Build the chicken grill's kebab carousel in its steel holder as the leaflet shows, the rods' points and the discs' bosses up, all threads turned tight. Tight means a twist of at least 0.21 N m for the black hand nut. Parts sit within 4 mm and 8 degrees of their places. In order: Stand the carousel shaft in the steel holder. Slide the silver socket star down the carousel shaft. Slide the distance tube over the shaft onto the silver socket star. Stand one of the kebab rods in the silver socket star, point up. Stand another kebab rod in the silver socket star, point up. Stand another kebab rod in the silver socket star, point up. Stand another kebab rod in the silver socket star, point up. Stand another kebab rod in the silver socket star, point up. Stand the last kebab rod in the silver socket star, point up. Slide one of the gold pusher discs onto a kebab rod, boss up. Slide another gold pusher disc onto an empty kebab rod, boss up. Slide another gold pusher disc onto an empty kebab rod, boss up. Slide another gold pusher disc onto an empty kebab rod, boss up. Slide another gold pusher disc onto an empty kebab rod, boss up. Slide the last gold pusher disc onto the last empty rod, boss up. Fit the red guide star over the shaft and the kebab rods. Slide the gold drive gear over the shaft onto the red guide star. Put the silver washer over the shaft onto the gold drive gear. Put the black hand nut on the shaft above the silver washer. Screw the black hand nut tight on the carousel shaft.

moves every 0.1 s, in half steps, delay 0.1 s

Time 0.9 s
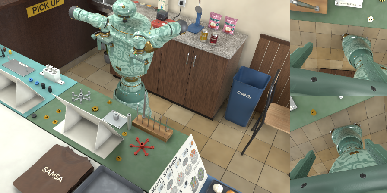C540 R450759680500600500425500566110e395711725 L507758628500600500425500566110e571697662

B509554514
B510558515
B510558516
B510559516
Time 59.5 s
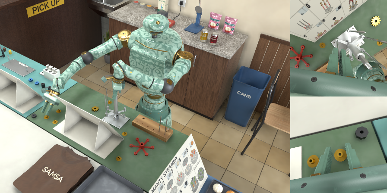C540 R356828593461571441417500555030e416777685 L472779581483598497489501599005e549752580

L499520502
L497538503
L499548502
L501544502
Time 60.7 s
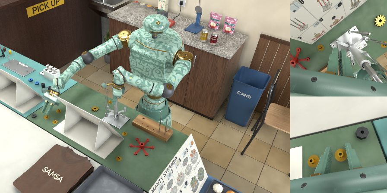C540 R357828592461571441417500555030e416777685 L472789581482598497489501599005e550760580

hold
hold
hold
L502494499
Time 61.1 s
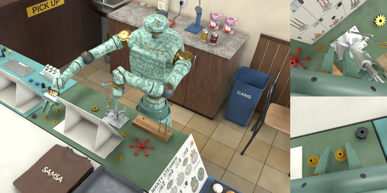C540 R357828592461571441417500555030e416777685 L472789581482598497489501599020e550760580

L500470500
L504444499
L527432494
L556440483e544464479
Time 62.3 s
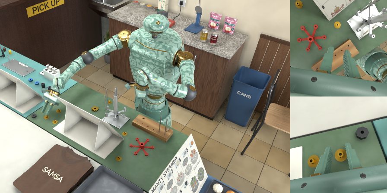C540 R357828592461571441417500555030e416777685 L508782569483598498489500599023e584757572

L605532481e602524520
L606532485e600522527
L605532489
L601532495
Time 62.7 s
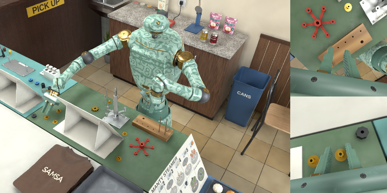C540 R357828592461571441417500555030e416777685 L530788564483598498489500599023e605763575

L563520500
L523506501
hold
hold
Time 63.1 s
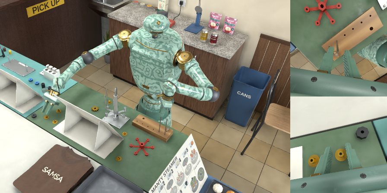C540 R357827592461571441417500555030e416777686 L543792563483598498489500599023e618764581

L504536501498500501500
L504566501499500502495
L504558501499500502500
L502528499
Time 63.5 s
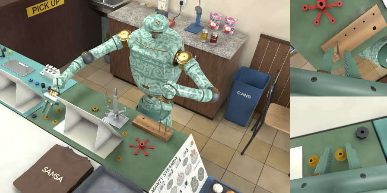C540 R357828592461571441417500555030e416777685 L544800563483598498489500599022e620767582

L501508502
hold
hold
L500500500500500500482
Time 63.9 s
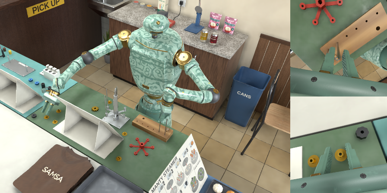C540 R357828592461571441417500555030e416777685 L544803563482598497489501599018e621769583

hold
L501498502
hold
hold
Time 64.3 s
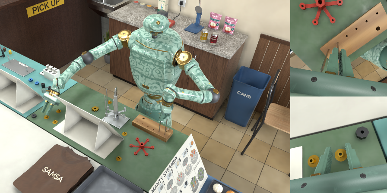C540 R357828592461571441417500555030e416777685 L544803563482598498489500599005e621769583

hold
L499464502
L492432507
L463426524
L432440543
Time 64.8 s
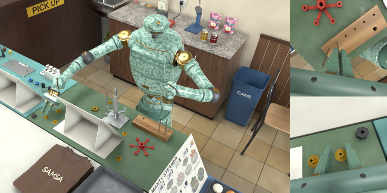C540 R357828592461571441417500555030e416777685 L543797564482598497489501599005e620766582

L414458555e416482463
L409472558e407486467
L406480562502500499500e404486472
L406482563e400482480
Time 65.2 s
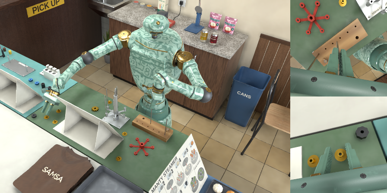C540 R357828592461571441417500555030e416777686 L527787574483598497489501599005e604761575

L409484565
L407484565
L407482567
L409480567e396478508
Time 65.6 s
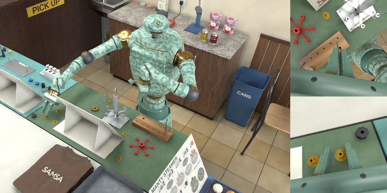C540 R357828592461571441417500555030e416777685 L508784588484599498488500599005e582756572

L414478567e400478515
L422476567e406474522
L452482543
L482492518
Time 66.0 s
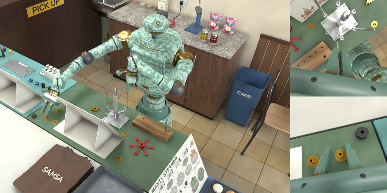C540 R356828592461571441417500555030e416777686 L490780602484599498488500599005e561750575

hold
hold
L502520499
L502540499
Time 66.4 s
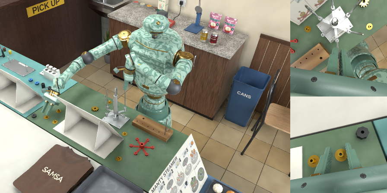C540 R357828592461571441417500555030e416777686 L488779604483598498489500599005e558750576

L502550499
L502546499
L502530501
hold
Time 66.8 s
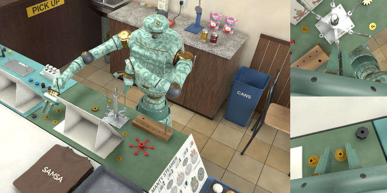C540 R357828592461571441417500555030e416777686 L488788604483598498489500599005e559757576

hold
hold
L500500500499500498500
hold
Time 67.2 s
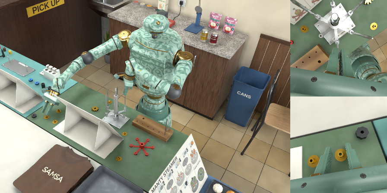C540 R357828592461571441417500555030e416777686 L488790604483598498489500599005e560758576

hold
hold
hold
hold
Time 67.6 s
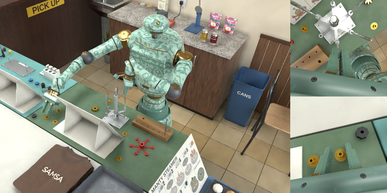C540 R357828592461571441417500555030e416777686 L488790604483599498489500599005e559758576

hold
hold
L501500502500500500515
hold
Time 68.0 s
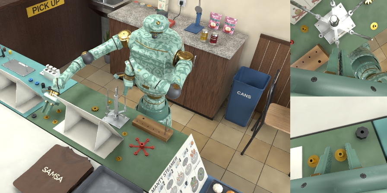C540 R357828592461571441417500555030e416777686 L488790604483599498489500599005e559758576

hold
hold
hold
L502478499e498490501
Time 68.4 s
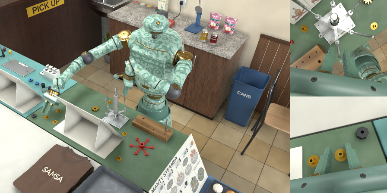C540 R357828592461571441417500555030e416777686 L488790604483599498489500599020e559758576

L502452499e496470499
L514436490
L529434472
L550454452
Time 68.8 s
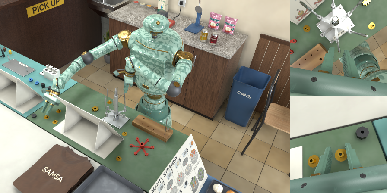C540 R357828592461571441417500555030e416777686 L488784604483599498489500599020e560752575

L565482437
L573502430e581520486
L575512430500500500500e583530492
L577518429e587530497
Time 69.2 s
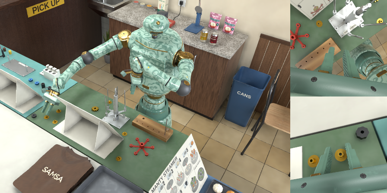C540 R357828592461571441417500555030e416777686 L501776591483599498489500599020e574750572

L578520433e582526503
L579522437e581528507
L579522437499500498503e576528511
L580524439
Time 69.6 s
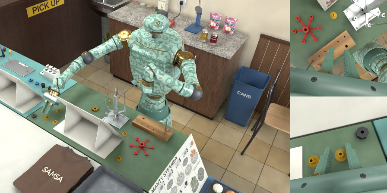C540 R357828592461571441417500555030e416777685 L517780576483598498489500599020e592756572

L583526444
L587528449
L589530455500500500503
L592534466
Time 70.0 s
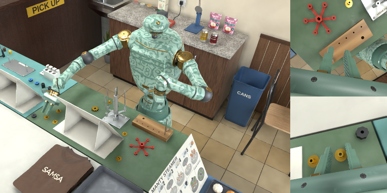C540 R357828592461571441417500555030e416777686 L531785565483599498489500599023e608761576

L593534476
L567522488e555508531
L530508497498500499500
hold
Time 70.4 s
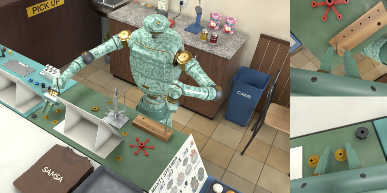C540 R357828592461571441417500555030e416777686 L551792558483598499489500599023e624763584

hold
hold
hold
L502534501501498502500
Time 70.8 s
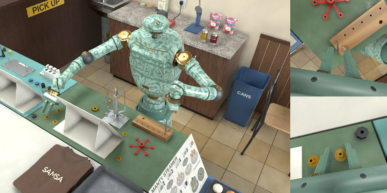C540 R357828592461571441417500555030e416777686 L552793558483599498489501599023e624764584

L502564501501498502495
L504558501
L502526501
L501508502
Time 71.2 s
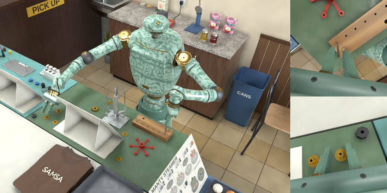C540 R357828592461571441417500555030e416777686 L552802558482598498488500599018e626767586

hold
hold
L502500501498500501482
hold
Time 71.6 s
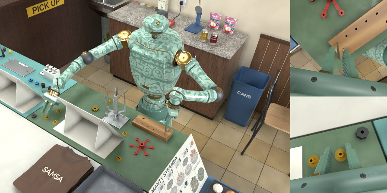C540 R357828592461571441417500555030e416777686 L552803558482598498488500599018e627768586

L501498502
hold
hold
hold
L500468500
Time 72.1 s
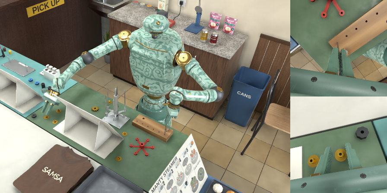C540 R357828592461571441417500555030e416777686 L552803558482598497488501599005e627768586

L494438502
L469430514
L439442527502500501500
L418458533
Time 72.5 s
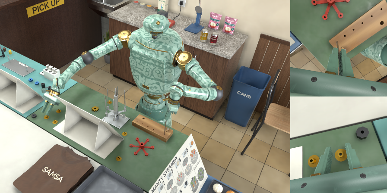C540 R357828592461571441417500555030e416777686 L550794559482598497488501599005e624764584

L408472536
L407480538500502500500e411496466
L406484541
L407486538500500500500
